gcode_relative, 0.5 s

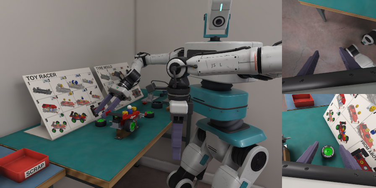R 554 -225 65, 73 13 -67, 18 -98 0, 74. L 421 250 73, 0 0 -100, -50 -87 0, 73. Base. Camera 765 764 392, -39 -89 -22, -92 40 1

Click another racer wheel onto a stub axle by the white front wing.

T1 G91 G1 X1.1 Y0.7 Z-34.0
